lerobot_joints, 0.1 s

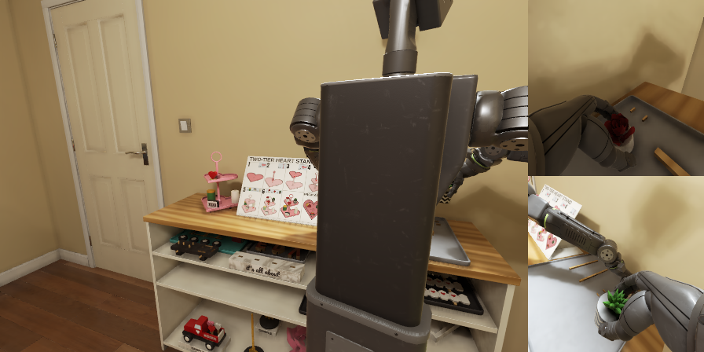R joints 62 60 -74 122 72 -48 33, 443 -112 202, -19 29 -94, 83 56 1, 40, tips 13 11 105, 20 64 105, 5 63 105, -8 36 47, -18 35 43. L joints 52 9 -67 52 54 -32 40, 634 -40 39, -7 -50 -86, -99 13 0, 59, tips 12 -3 104, 20 -75 106, 6 -75 105, -8 -34 55, -18 -32 50. Torso joints 768. Base. Camera -604 -107 463, 80 56 -22, 57 -82 -2
{"right_j1.pos": 61.7, "right_j2.pos": 60.4, "right_j3.pos": -73.6, "right_j4.pos": 122.4, "right_j5.pos": 72.4, "right_j6.pos": -48.4, "right_j7.pos": 33.2, "right_grip.pos": 49, "right_thumb_x.pos": 13.3, "right_thumb_y.pos": 11.5, "right_thumb_z.pos": 104.6, "right_index_x.pos": 20.2, "right_index_y.pos": 64.1, "right_index_z.pos": 105.3, "right_middle_x.pos": 5.0, "right_middle_y.pos": 63.2, "right_middle_z.pos": 105.3, "right_ring_x.pos": -8.1, "right_ring_y.pos": 35.9, "right_ring_z.pos": 47.0, "right_little_x.pos": -18.4, "right_little_y.pos": 35.0, "right_little_z.pos": 43.2, "left_j1.pos": 51.5, "left_j2.pos": 9.3, "left_j3.pos": -67.1, "left_j4.pos": 52.3, "left_j5.pos": 54.0, "left_j6.pos": -31.6, "left_j7.pos": 40.2, "left_grip.pos": 73, "left_thumb_x.pos": 12.5, "left_thumb_y.pos": -3.3, "left_thumb_z.pos": 104.4, "left_index_x.pos": 19.7, "left_index_y.pos": -74.7, "left_index_z.pos": 105.6, "left_middle_x.pos": 5.8, "left_middle_y.pos": -74.6, "left_middle_z.pos": 105.5, "left_ring_x.pos": -8.0, "left_ring_y.pos": -33.7, "left_ring_z.pos": 55.1, "left_little_x.pos": -17.7, "left_little_y.pos": -32.4, "left_little_z.pos": 50.4, "t1.pos": 768.3, "forward.pos": 0.0, "left.pos": 0.0, "turn_left.pos": 0.0}

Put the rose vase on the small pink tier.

{"right_j1.pos": 61.7, "right_j2.pos": 60.5, "right_j3.pos": -73.6, "right_j4.pos": 122.5, "right_j5.pos": 72.4, "right_j6.pos": -48.4, "right_j7.pos": 33.2, "right_grip.pos": 31, "right_thumb_x.pos": 14.3, "right_thumb_y.pos": 24.4, "right_thumb_z.pos": 102.8, "right_index_x.pos": 19.4, "right_index_y.pos": 57.4, "right_index_z.pos": 104.4, "right_middle_x.pos": 4.9, "right_middle_y.pos": 56.7, "right_middle_z.pos": 103.3, "right_ring_x.pos": -8.2, "right_ring_y.pos": 35.2, "right_ring_z.pos": 46.7, "right_little_x.pos": -17.9, "right_little_y.pos": 34.4, "right_little_z.pos": 43.8, "left_j1.pos": 51.3, "left_j2.pos": 8.8, "left_j3.pos": -67.1, "left_j4.pos": 51.1, "left_j5.pos": 54.2, "left_j6.pos": -30.9, "left_j7.pos": 39.5, "left_grip.pos": 73, "left_thumb_x.pos": 12.8, "left_thumb_y.pos": -3.5, "left_thumb_z.pos": 104.4, "left_index_x.pos": 20.1, "left_index_y.pos": -74.9, "left_index_z.pos": 105.5, "left_middle_x.pos": 5.7, "left_middle_y.pos": -74.8, "left_middle_z.pos": 105.5, "left_ring_x.pos": -8.1, "left_ring_y.pos": -33.7, "left_ring_z.pos": 55.1, "left_little_x.pos": -17.5, "left_little_y.pos": -32.4, "left_little_z.pos": 50.5, "t1.pos": 768.3, "forward.pos": 0.0, "left.pos": 0.2, "turn_left.pos": 0.0}
